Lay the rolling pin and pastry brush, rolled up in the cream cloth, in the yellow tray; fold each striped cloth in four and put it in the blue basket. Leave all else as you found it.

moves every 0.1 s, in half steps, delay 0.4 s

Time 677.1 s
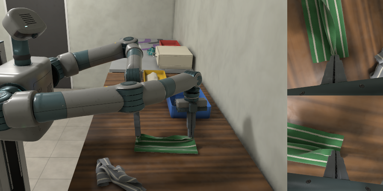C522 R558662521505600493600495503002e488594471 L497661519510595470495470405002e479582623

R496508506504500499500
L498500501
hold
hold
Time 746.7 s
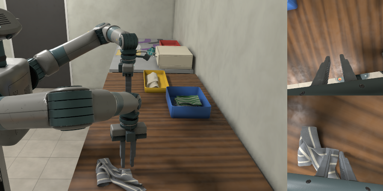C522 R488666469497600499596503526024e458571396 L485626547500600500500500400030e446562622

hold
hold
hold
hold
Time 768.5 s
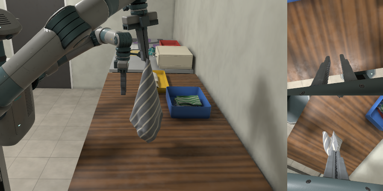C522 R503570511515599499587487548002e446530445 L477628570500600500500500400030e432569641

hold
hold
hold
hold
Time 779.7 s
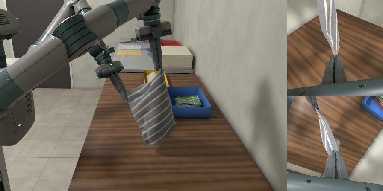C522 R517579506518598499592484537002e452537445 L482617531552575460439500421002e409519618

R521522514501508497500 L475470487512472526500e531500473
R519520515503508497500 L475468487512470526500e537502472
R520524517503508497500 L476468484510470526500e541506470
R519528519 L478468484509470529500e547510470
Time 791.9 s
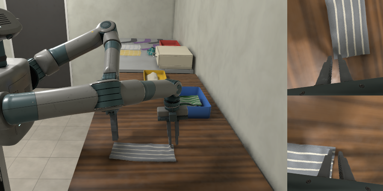C522 R538666514510599499599490497018e470584456 L471666521510596475497476403018e452557609

hold
hold
L497498499
hold
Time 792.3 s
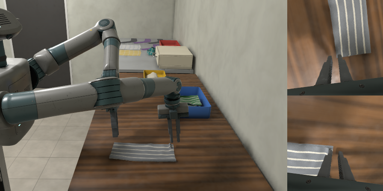C522 R539663514513599499599487497018e470583455 L472663523510597478497478403018e451555610

hold
R495492491502500499520 L501492504499492503522
R493488483 L506486511498484507500e491498511
R489480472503500501500e499482471 L510476520495472512500e482496522
R487476464 L512470526494464514500
R483472459503498503500 L513466529492458515500
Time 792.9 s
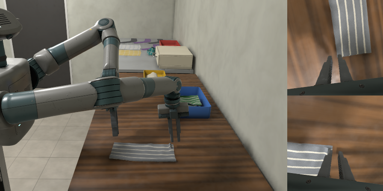C522 R539663514513599500599487497018e470582454 L471663523510597478497478402022e450555610

R482474457 L515466529492458515500e478516545
R480476458503500503500 L517466528492458515500e483530547
R477478459504500505500 L520468525493458517500e486530542
R468484460504500505500 L524470522491458518500
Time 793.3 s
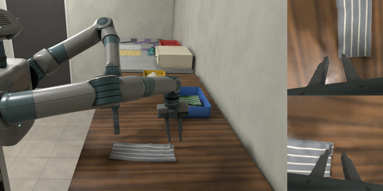C522 R538660510513599501599487497038e470578448 L473659527507597477514476404040e447554615

R461488462504500505500 L526472517491458518500
R456490461 L529474512489458518500
R454492462502500506500 L528476510489458518500
R453494463 L530476509489458518500e495510512
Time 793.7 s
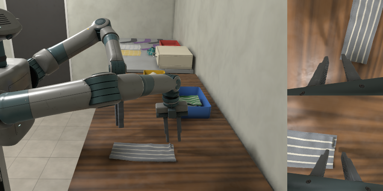C522 R535657503511599503599489497038e469575439 L477654531504596474539474412040e443558623

R453496463502500506500 L532476509489460518500e497508509
R453494463502500506500 L532476509489460518500e496506508
R452496461 L532476509489460518500e498508507
R451498463500500506500 L532476509489458518500e498508507
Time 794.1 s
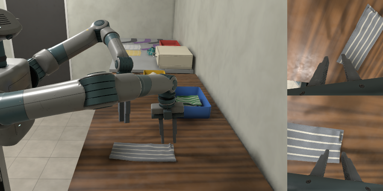C522 R528655497509600504600491497038e468571429 L482650534501595469562475425040e442560626

R452498467 L532476509489458518500e500508506
R452502473500500506500 L533478506488458521500e501510504
R452508480 L533478504488460521500
R452514486499500504500 L534480502488460521500
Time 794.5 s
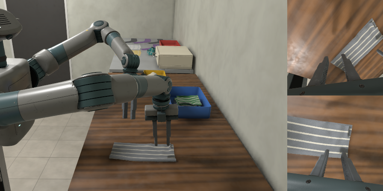C522 R521655492507600505600494497038e465569421 L487646535499593463580478444040e440560628

R453518492499498504500 L534478500490460520500
R453520496 L533480498490460520500
R453520496499500504500 L533480498490462520500e511526503
R457518497497500505500 L529482497489466518500
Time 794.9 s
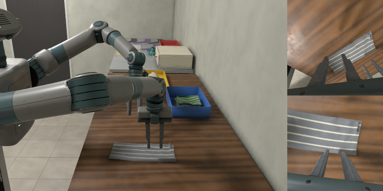C522 R513656487504600505600496497038e464568415 L493643537498590456593486465040e440561629

R465514496 L523486499492474513500
R479508498 L515490500494482508500
L506494498
hold
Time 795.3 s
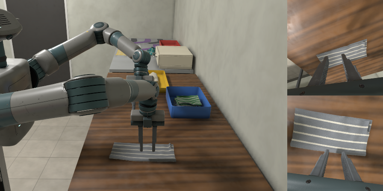C522 R506659487502600504600498497038e463568413 L499640536498587450599496488040e441564629

hold
hold
R496504499502500499500
R496510499
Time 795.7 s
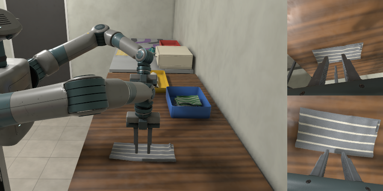C522 R502661487501600503600500498038e463568412 L501638537498585447600501498040e441565630

R495518497504500501500
R495524497504500501500
R495528497504500501500
R495530497504500501500
R495526497
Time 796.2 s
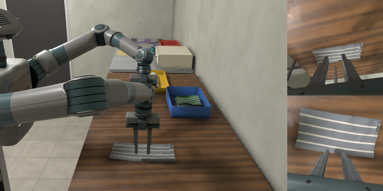C522 R502662487501600504600499498038e463569412 L501638537498585447600500498040e441565630

R495520497504500501500
hold
R497504499
R497500499
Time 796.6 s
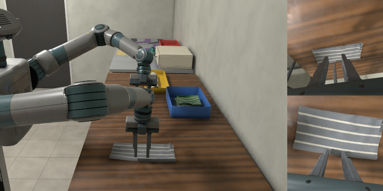C522 R501667487500600507600500498038e464573410 L501638536498585447600500498040e441565630

hold
hold
R497500499
R497504499
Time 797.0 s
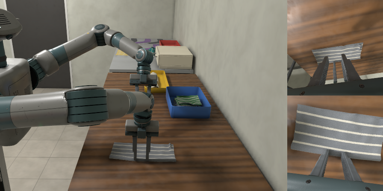C522 R501669486500600508600501498038e464574409 L501638536498585447600500498040e441565630

R497508499
R497510499
R499510498
R499508498
R499508498
hold
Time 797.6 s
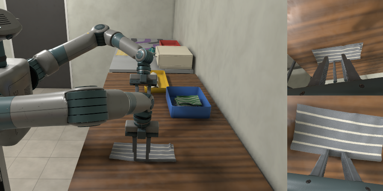C522 R501670486500600508600501498038e464575409 L501638536498585447600500498040e441565630

hold
hold
hold
hold
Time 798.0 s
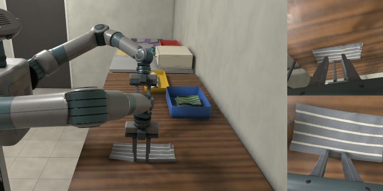C522 R501670486500600508600500498038e464575409 L501638536499585447600500498040e441565630

R499508498500500500497
R497506499
R497506499500500500497
hold
R497506499500500500497
hold
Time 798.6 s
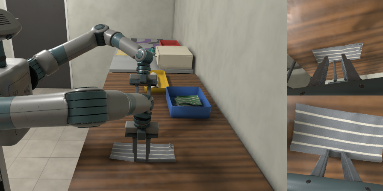C522 R501670486500600508600500498035e464575409 L501638536498585447600500498040e441565630

R497506499500500500497
hold
R497506499500500500497
hold
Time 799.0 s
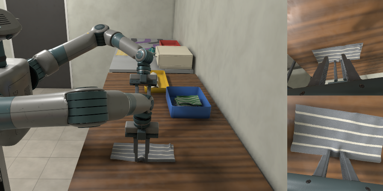C522 R501670487500600508600500498030e464575410 L501638536498585447600500498040e441565630

R497506499500500500497
hold
R497506499500500500497
hold
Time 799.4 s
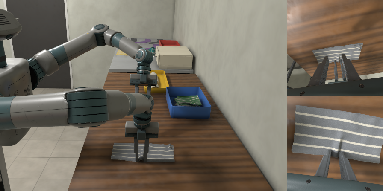C522 R501670487500600508600500498025e464575410 L501638536498585447600500498040e441565630

R497506499500500500497
hold
R497506497500500500497
hold
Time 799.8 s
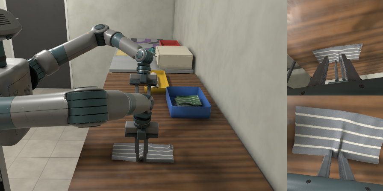C522 R501670487500600508600500498019e464575410 L501638536498585447600500498040e441565630

R499506496500500500497
hold
R499508498500500500497
hold
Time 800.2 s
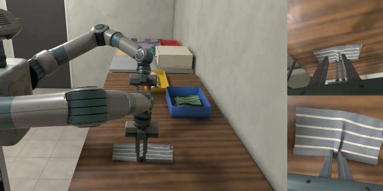C522 R501670487500600508600500498014e464575410 L501638536498585447600500498040e441565630

R497506499
hold
hold
hold
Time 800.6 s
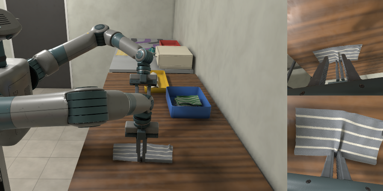C522 R501670487500600508600500497009e464575410 L501638536499585447600500498040e441565630

hold
hold
hold
R497508497
hold
R497506497
hold
hold
R497508499
hold
R497506499
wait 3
R497508497
hold
hold
R497508499500500500497
hold
R497508499500500500497
hold
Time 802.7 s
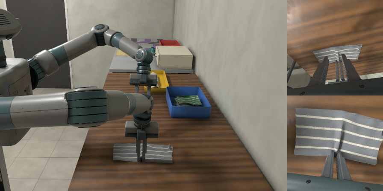C522 R501670487500600508600500497009e464575409 L501638537499585447600500498040e441565630

hold
R497494499496500501500 L499498498498500501500
R497480499492500500500 L501496497494500500500
R498460501485500500500 L504494499492500500500
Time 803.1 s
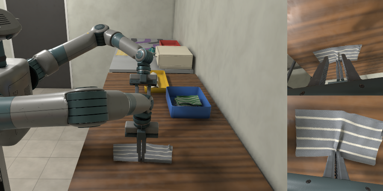C522 R501670487500600508600500497003e464575410 L501638536499585447600500498040e441565630

R499440503479500500500 L504492499487500500500
R499428504477500501500 L502490499487500498500
R499426504473500500500 L504490499485500498500
R501426504471500501500 L504490499483500499500
R501426504468500499500 L506488498484500501500
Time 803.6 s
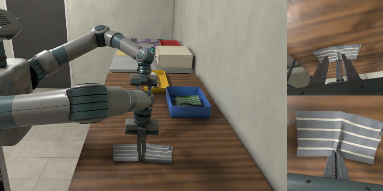C522 R501666487500600501600500497003e464571414 L502638536498583444600501498040e441567631

R505426503466500500500 L504486499483500499500
R505428503465500501500e492458595 L504486499483500499500
R504428501465500501500 L503484497481500500500
R504428499465500501500 L505484494482500502500
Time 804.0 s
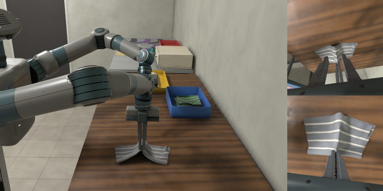C522 R502654488499599486600500497003e464563425 L503636536498577436600500498040e440572634

R505428494465500501500 L507482487481500500500
R507426487465500501500 L507482481483500499500
R509426481465500501500 L508478472481500500500e514540498
R509424474466500498500 L509478468481500500500e516550497
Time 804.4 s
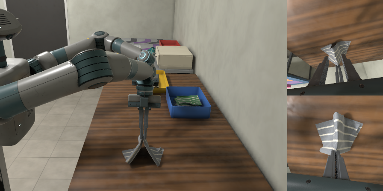C522 R503642488499594466600500497003e463556439 L504634536498570429600500498040e439577637

R510424472466500498500 L509474462481500500500e519556494
R509424470466500500500 L508476460481500500500e518552492
R508426466468500499500 L508474451481500500500e524546484
R509430463471500501500 L509476443481500500500e527542479
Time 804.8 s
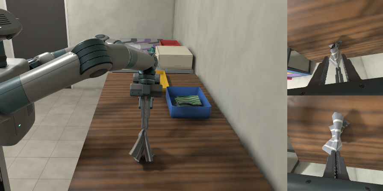C522 R504630486498586449600501497003e460552451 L506631533498562422600500497040e440582637

R508440460475500500500 L508476432484500501500e530538474
R508448458479500500500 L509478428485500500500e534542468
R508456458483498499500 L506480427487500500500e533538466
R506460460485500500500 L507482429487500500500e533532464
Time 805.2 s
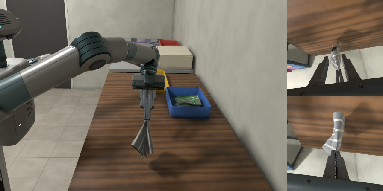C522 R506618481498575434600500497003e458549458 L507627526497554416600500497040e443590636

R506466465487500500500 L505484437489498499500e526524471
R504470472490500501500 L505486448
L502490468496500499500
R497492490
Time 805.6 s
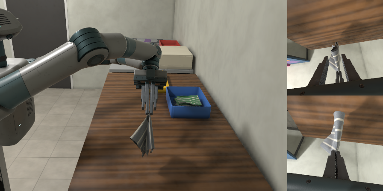C522 R508611475498568426600500497003e456547459 L509624514497547412600500497040e448595631

L498498494
R499498496499500498500
hold
hold
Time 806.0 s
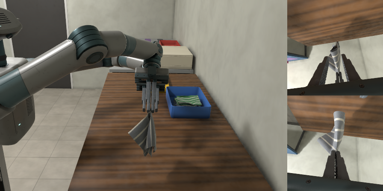C522 R509607471498564424600501497003e456545459 L510623508497544410600500497040e451597628

hold
hold
hold
hold
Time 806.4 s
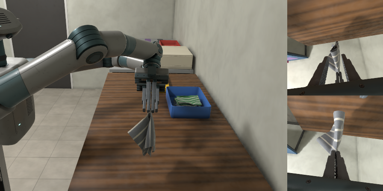C522 R509607471498564423600500497003e456545459 L510623507497544410600500497040e451597628

hold
hold
hold
L496502487500500500506
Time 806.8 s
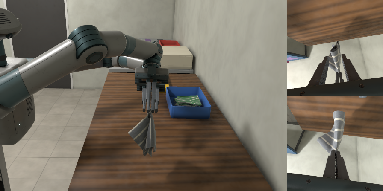C522 R509607471498564423600500497003e456545459 L510623507497544410600500497040e451597628

L495506472
L493512452
L493516439
Re502508506 L494520433e528506462
L495522430e527506460
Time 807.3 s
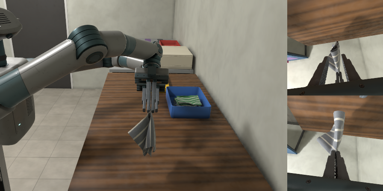C522 R509607471498564423600500497003e456545459 L509623507497544410600500497046e451597627

L495524430e530506455
L495522432e527508458
L497520442
L496516453
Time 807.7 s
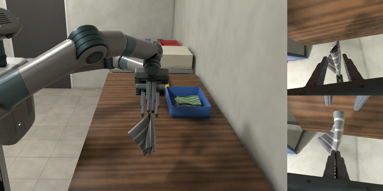C522 R509607471498564423600500497003e456545459 L509626497497544410600500497046e455598621

L497512471
L497506484
hold
hold
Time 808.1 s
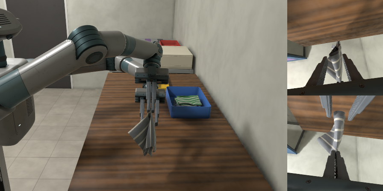C522 R509607471498564423600500497003e456545459 L508630487497544410600500497046e459599615

hold
L496500493500500500497
L494500489
L493500490500500500497
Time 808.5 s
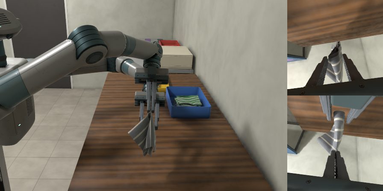C522 R509607471498564423600500497003e456545459 L508631485497544410600500497046e460599614

hold
L497498497500500500497
hold
L497498499500500500497
hold
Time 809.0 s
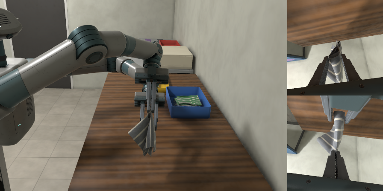C522 R509607471498564423600500497003e456545459 L508632483497544410600500497040e460599613

L497498497500500500497
hold
L497498497500500500497
hold
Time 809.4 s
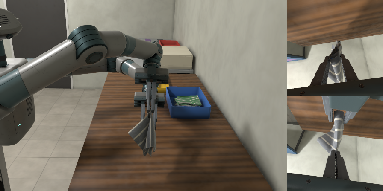C522 R509607471498564423600500497003e456545459 L508632483497544410600501497034e460599613

L497498499502500499497
hold
L499498498499500498492
hold
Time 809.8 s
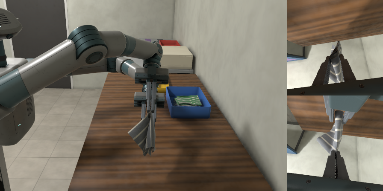C522 R509607471498564423600500497003e456545459 L507632483497544410600501497028e460599613

L497500499500500500493
L497498499
L497498499500500500496
hold
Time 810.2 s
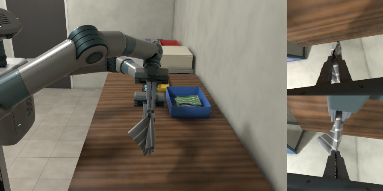C522 R509607471498564423600500497003e456545459 L508632483497544410600500497017e460599613

hold
hold
L497498499502500499497
R498498501503500501500 L498496501504500499497
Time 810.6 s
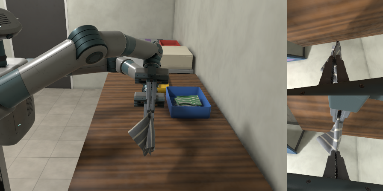C522 R509607471498564423600500497003e456545459 L508632483497544410600500497009e460600613

R497496505508500500500 L499492511508500500497
R500496513516500499500 L501488523515500500500
R502496518525500499500 L505482536523498501497e494434502
R503496524531500499500 L506476546531498499500
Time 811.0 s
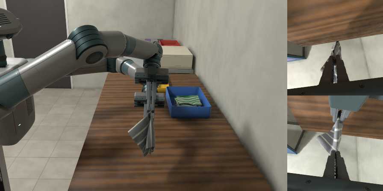C522 R509607471498564423600500497003e456545459 L508632484497544410600500497008e460599613

R506496525534500500500 L508472552535500499500
R507494527535500499500 L509472554535500499500
R507496529535500499500 L509474554535500499500
R507496529534500500500 L509474554535500499500e494428481
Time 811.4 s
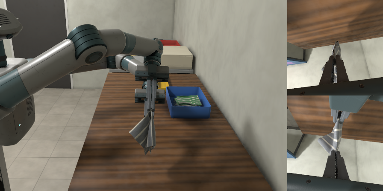C522 R509607474498572431600500497003e456544456 L509630489498553415600500498008e459590614

R505496530534500500500 L508474552535500499500e496428474
R504496526534500500500 L507474550535500499500e497430470
R503498524535500499500 L506474546535500499500
R505500523535500499500 L507472542535500499500
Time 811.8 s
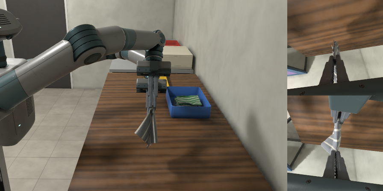C522 R511606479499585447600500497003e456543451 L510625498498569427600500498008e458577613

R505502522535500499500 L506474538535500499500
R505504522535500499500 L506474534535500499500
R506504519535500499500 L506474532535500499500
R505504517535500499500 L505472530535500499500
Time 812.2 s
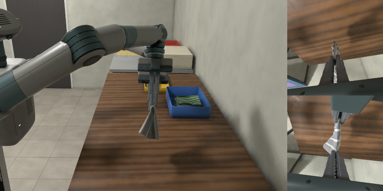C522 R512606484499593464600500497003e456543444 L512621506499582442600500498008e456566609

R505504517535500499500 L505472530535500499500e500450441
R504504518535500499500 L506474532535500499500e500452439
R504504520535500499500 L504474532535500499500
R504502518534500500500e505518455 L503474530534500500500
